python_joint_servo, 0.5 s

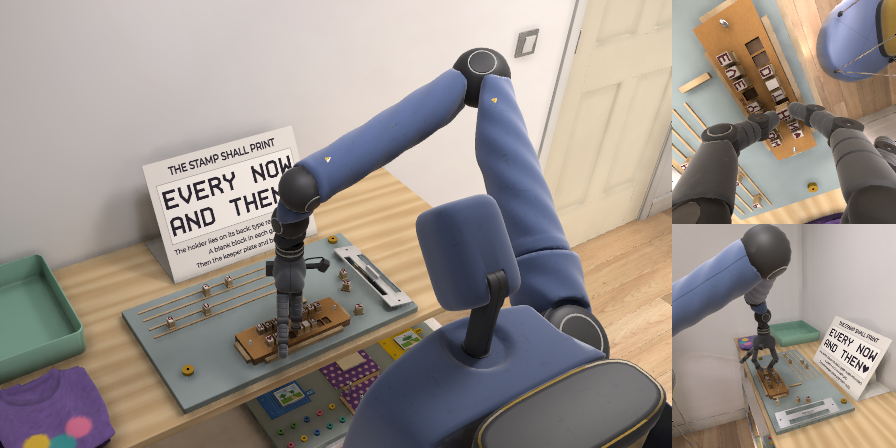R joints 122 21 -116 122 -63 19 37, 599 -10 97, -2 1 -100, -88 47 2, 65, tips 0 -17 177, 15 15 178, -15 126 155. Torso joints 550. Base. Camera -498 651 1310, 66 -46 -60, -54 -84 6
arm.servo_j([2.125, 0.361, -2.020, 2.128, -1.095, 0.337, 0.642])
arm.gripper.move(0.065)
arm.move_thumb(0.000, -0.017, 0.177)
arm.move_index(0.015, 0.015, 0.178)
arm.move_middle(-0.015, 0.126, 0.155)
torso.move(0.550)
base.move(0.000, 0.000, 0.000)

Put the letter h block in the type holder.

arm.servo_j([2.117, 0.357, -2.024, 2.124, -1.096, 0.335, 0.642])
arm.gripper.move(0.050)
arm.move_thumb(0.000, -0.011, 0.175)
arm.move_index(0.015, 0.006, 0.175)
arm.move_middle(-0.015, 0.126, 0.156)
base.move(0.000, 0.000, -0.001)
